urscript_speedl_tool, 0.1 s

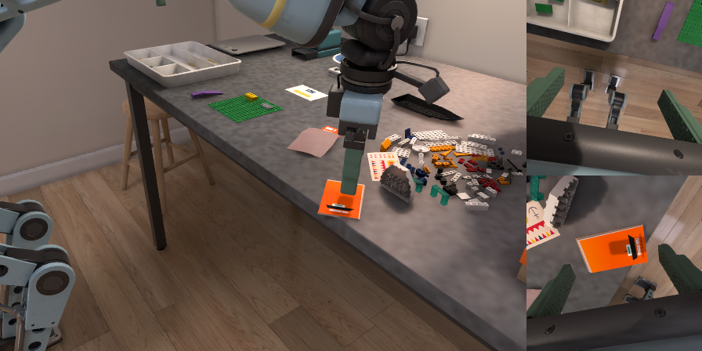R 130 299 523, -1 100 4, -28 3 -96, 98. L -257 141 1016, 0 100 0, 59 0 -81, 110. Camera 365, 0 52 86, 100 0 0

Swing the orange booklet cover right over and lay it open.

speedl(in_tool([0.000, 0.000, 0.000, 0.00, 0.00, 0.00]), a=5) # right
rq_move(28) # right
speedl(in_tool([0.000, 0.000, 0.000, 0.00, 0.00, 0.00]), a=5) # left
rq_move(0) # left
